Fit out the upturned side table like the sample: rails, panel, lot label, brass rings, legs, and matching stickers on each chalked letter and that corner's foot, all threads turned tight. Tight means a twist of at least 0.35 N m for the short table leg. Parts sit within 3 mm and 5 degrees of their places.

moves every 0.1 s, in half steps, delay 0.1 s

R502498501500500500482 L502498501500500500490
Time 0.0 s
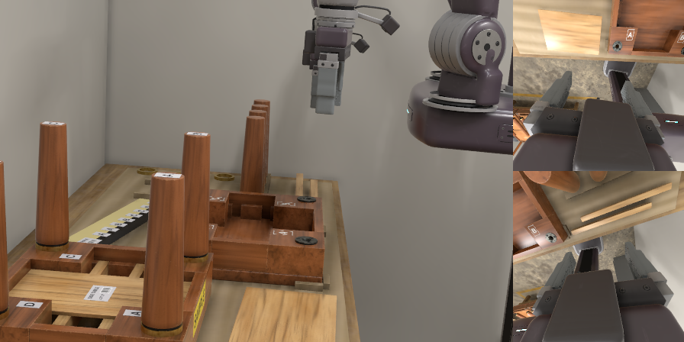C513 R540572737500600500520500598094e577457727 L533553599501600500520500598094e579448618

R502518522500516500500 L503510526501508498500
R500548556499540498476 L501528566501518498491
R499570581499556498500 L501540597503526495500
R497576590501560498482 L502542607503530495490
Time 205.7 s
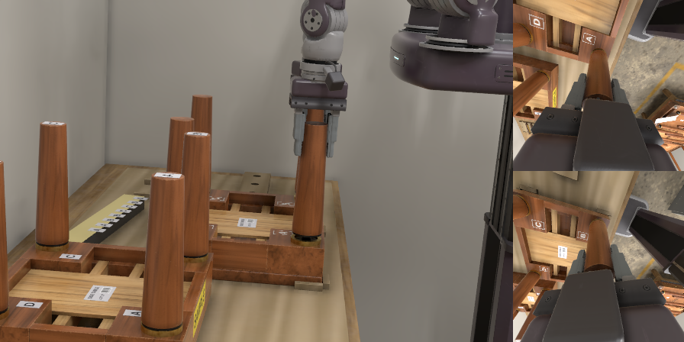C513 R534577691500600500596500529045e552453702 L529577617500600499600500494045e538451620

R501498502502610499500e504502501 L502498499500612500500e498500499
R501498502502612499500 L502498499500612500500e498500499
R501498502502604499500 L502498499498602501500e500498500
R501496502501566502500 L501496502498566501500e502498501
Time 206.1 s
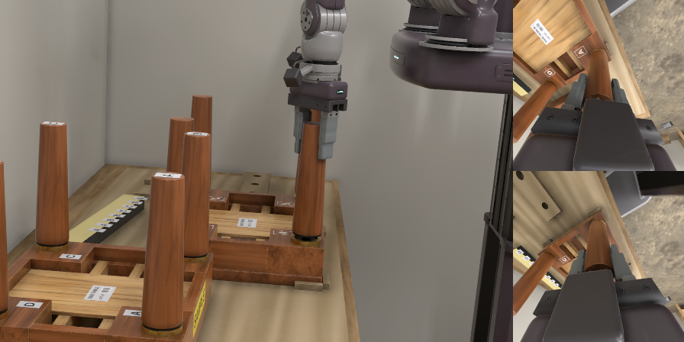C513 R533577691500600500588500452045e552454702 L529578617500600499564499423045e538451620

R501492502501526502500 L501492502e558506518
Le558506516
Le558506516
Le558506516
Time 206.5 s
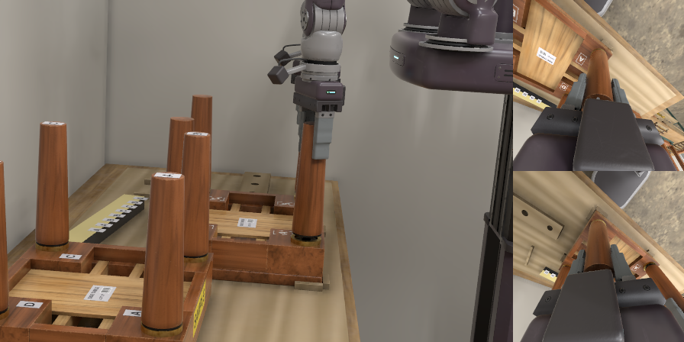C513 R533577691500600500569500428045e552454702 L529578617500600499539499408045e538451620

Le558506516
hold
hold
R501496502500500500511 L502496499500500500511
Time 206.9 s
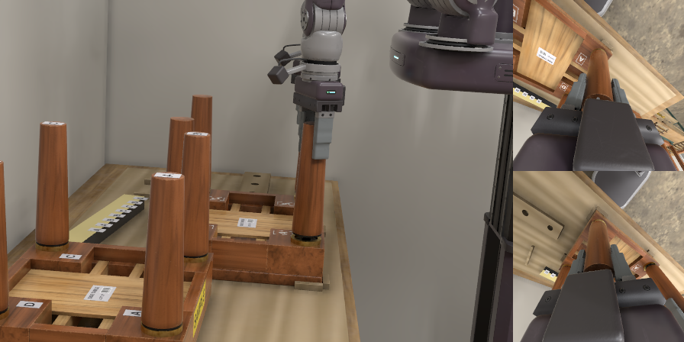C513 R533577691500600500569500428045e552454702 L529578617500600499539499408045e538451620

R501500502500492500500 L502498499501492502500
R503500503500454500500 L502500501500452500500
R505500503498412501500 L501500502498410501500
R504500501498390501500 L502500501498388501500
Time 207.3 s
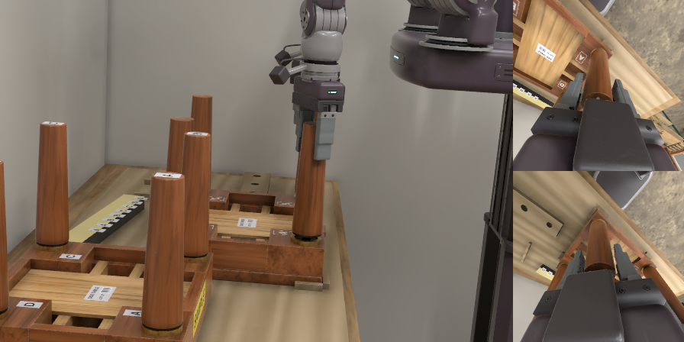C513 R533577691500600500578500437056e552454702 L528577617499600499550500413056e538451620

R502500501500386500500 L502498501500386500500
R505498503500384500500 L502498501500386500500
R502498501500384500500 L502498501501386502500
R502498501500384500500 L502498501501386502500
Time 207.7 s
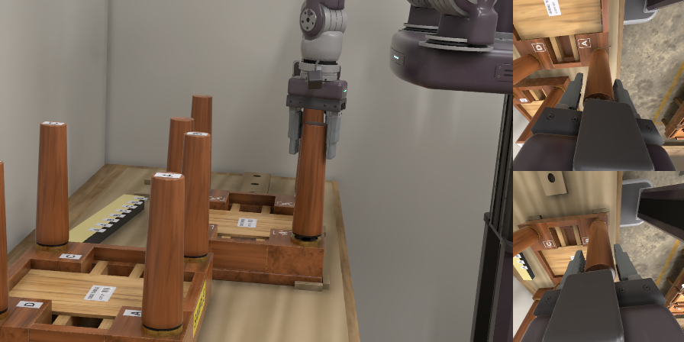C513 R533577691500600500599500514056e552454702 L528578617500600499597500478056e538451620

R503498503499384498500 L502498501500386500500
R503498503499384498500 L502500499500386500500
R502500501500386500500 L500500500500386500500
R502500501500384500500 L502498499501386502500
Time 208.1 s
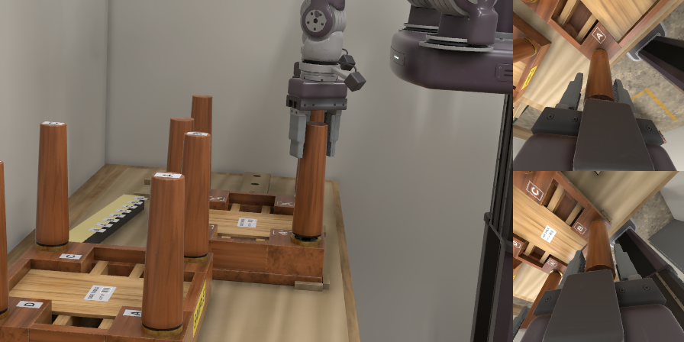C513 R533577691500600500556500583056e552454702 L528578617500600499582501557056e539451620

R502500501500384500500 L504498501501386502500
R503498503500386500500 L504498501501386502500
R503498503498386501500 L502498501501386502500
R502498501499384498500 L502498501501386502500
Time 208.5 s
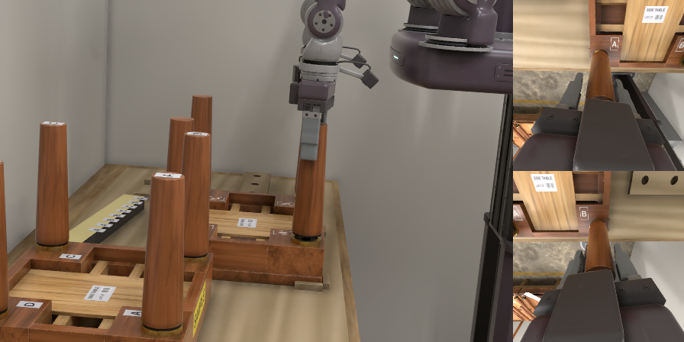C513 R533577691500600500477500597056e552454702 L529578617499600499513501599056e541452621

R502498501500384500500 L502498501500386500500
R502498501500384500500 L502498501500386500500
R502498501498384501500 L502498501501386502500
R502498501500384500500 L505498503501386502500
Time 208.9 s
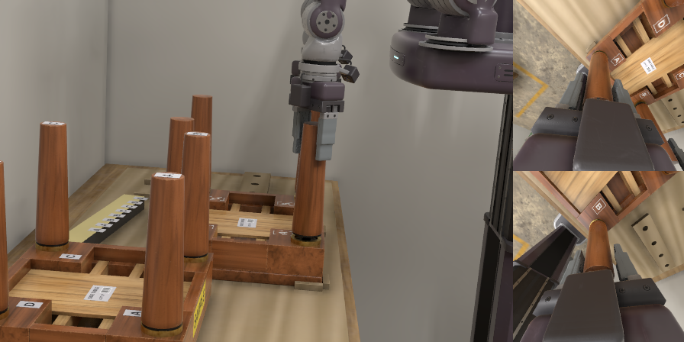C513 R533577691500600500412500548056e551453702 L528578617500600498436501577056e545452622

R502498501500386500500 L502498501501386502500
R502498501500384500500 L502498501501384502500
R502500501500384500500 L502498501502384501500
R502500501498384501500 L502498501501384502500
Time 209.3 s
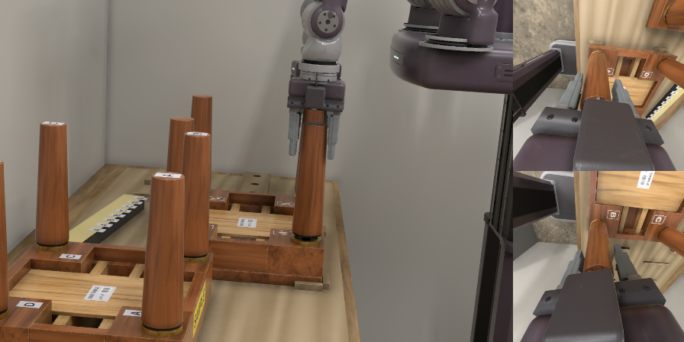C513 R533577691500600500405500468056e551453702 L528578617500600498400500504056e548453623

R502498501498386501500 L502498501501386502500
R503498503500386500500 L502498501501386502500
R502498501500384500500 L502498501501384502500
R502498501500384500500 L502498501501384502500
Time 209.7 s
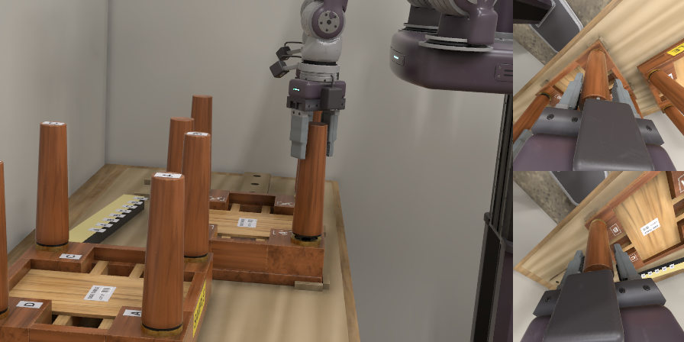C513 R533577691500600500460500408056e551453702 L528578617500600499430499429056e549454623

R502498501498400501474e505502505 L503500503501400502474e502502501
R502500501500478500500 L502500501501478502500
R502500501500562500500 L497500495499562502500
R502500501500606500500 L497500495498606501500
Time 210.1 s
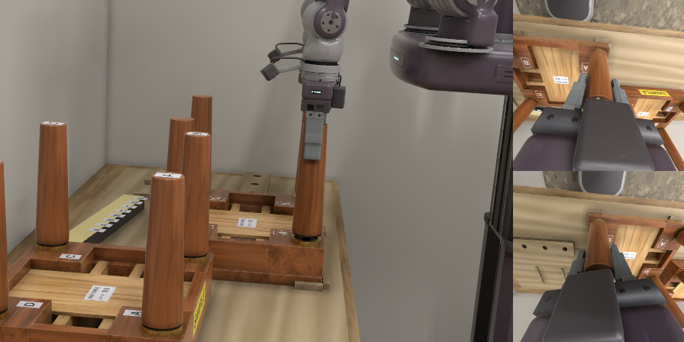C513 R533577691500600500517500401045e552454702 L529578618500600500480500402045e549454623

R502500501502616499500 L497500495498616501500
R502500501502618499500 L497500495498620501500
R502500501500618500500 L497500495496620501500
R502500499500616500500 L497500497496618501500
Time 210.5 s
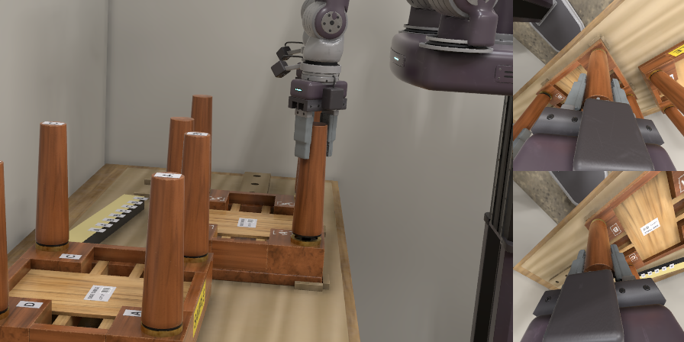C513 R533577691500600500442500419045e552454702 L529578618500600500417500444045e548453623

R502500499500616500500 L497500497498618501500e491500498
R502500499500616500500 L497500497498620501500
R500500500500616500500 L497500497498620499500
R500500500500614500500 L499498496498618499500
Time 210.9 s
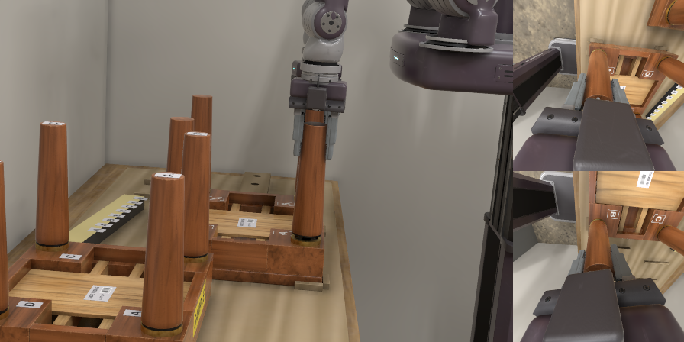C513 R534577691499600500401499489045e552453702 L529578618500600499403500525045e546453622

R500500500500616500500 L499498496498618499500
R500500500500616500500 L499498496498618499500e489498497
R500500500500616500500e502504501 L499498496497618497500
R500500500500616500500 L499498496497618497500
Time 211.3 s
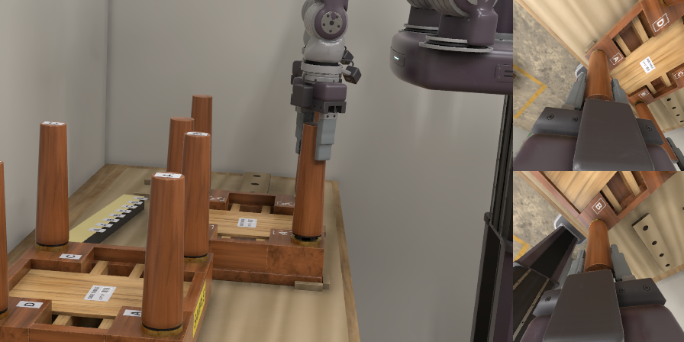C513 R534577691500600500425500566045e551453702 L529578618498600499453500588045e542452621

R498500501500616500500 L499498496497620497500
R498500501500616500500 L499498496497620497500
R498500501501616502500 L499498496498618499500
R498500501502616501500 L499498496498618499500
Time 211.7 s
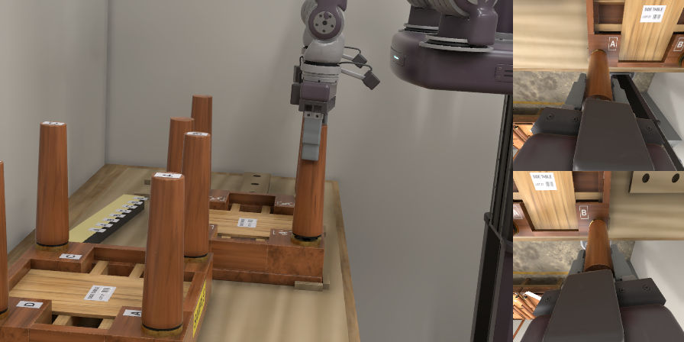C513 R534577691500600500498500600045e552454702 L529578618499600500534500594045e539452620

R499500502502616501500 L499498498496618499500
R499500502502616499500 L499498498496618499500
R499500502502618499500 L499498498498620501500
R499500502502616499500 L499498498498620501500
